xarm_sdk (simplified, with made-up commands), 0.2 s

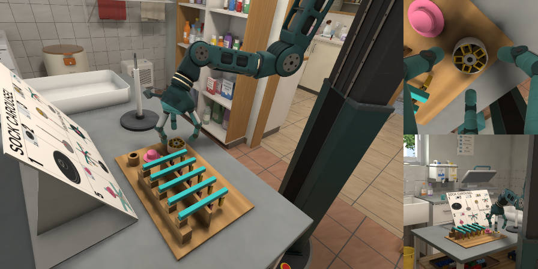R 452 146 68, 0 0 -100, -65 -76 0, 78, tips 0 -48 152, 41 24 152, -41 24 152. Base. Camera 378 701 449, -1 -83 -56, -99 -5 9
arm.set_servo_cartesian([451.8, 145.6, 68.3, 179.8, 0.0, -40.7])
arm.set_gripper_position(451)
arm.move_thumb(0.0, -47.5, 152.1)
arm.move_index(41.4, 23.9, 152.3)
arm.move_middle(-41.0, 23.7, 152.0)
base.move(0.0, 0.0, 0.0)

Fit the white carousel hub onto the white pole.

arm.set_servo_cartesian([451.8, 145.7, 65.3, 179.8, 0.0, -40.6])
arm.set_gripper_position(454)
arm.move_thumb(0.0, -47.7, 152.2)
arm.move_index(42.0, 23.6, 152.3)
arm.move_middle(-41.3, 23.8, 152.0)
base.move(-0.2, 0.0, 0.0)
